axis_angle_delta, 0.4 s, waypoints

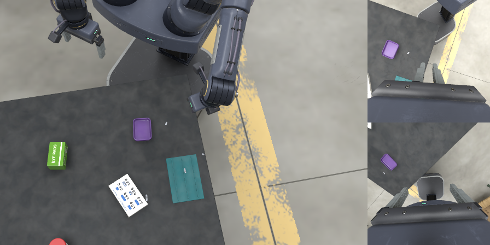R 445 -3 250, 0 0 -100, 0 -100 0, 110. L 403 373 156, -22 -28 -93, -79 62 0, 19. Camera 995 586 1383, -38 -17 -91, -47 88 3

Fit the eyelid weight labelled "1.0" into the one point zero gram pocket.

right position: 0.0 0.0 0.0; rotation: 0.78 -0.63 0.02 0.1
left position: 3.0 -5.9 -6.0; rotation: -0.33 0.15 0.93 24.7; gripper: 2.0
